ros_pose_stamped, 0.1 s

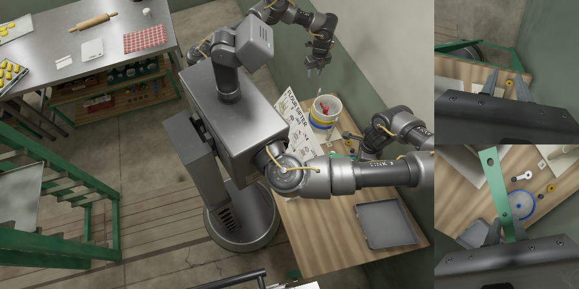R 453 -261 175, 0 0 -100, 74 67 0, 25. L 629 221 134, 0 0 -100, 97 -25 0, 36. Base. Camera -109 -432 1154, 10 48 -87, 87 -46 -15
right_pose: {position: {x: 0.4526, y: -0.2608, z: 0.1748}, orientation: {x: -0.405, y: -0.915, z: -0.002, w: 0.001}}
right_gripper: {position: 0.0251}
left_pose: {position: {x: 0.6286, y: 0.2215, z: 0.1337}, orientation: {x: 0.791, y: 0.612, z: 0.000, w: 0.000}}
left_gripper: {position: 0.0358}
base: {forward: 0.0000, left: 0.0000, turn_left: 0.000}

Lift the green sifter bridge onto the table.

right_pose: {position: {x: 0.4418, y: -0.3032, z: 0.1342}, orientation: {x: -0.290, y: -0.957, z: -0.002, w: -0.002}}
right_gripper: {position: 0.0000}
left_pose: {position: {x: 0.6286, y: 0.2217, z: 0.1332}, orientation: {x: 0.791, y: 0.612, z: 0.000, w: 0.000}}
base: {forward: -0.0002, left: 0.0000, turn_left: 0.000}
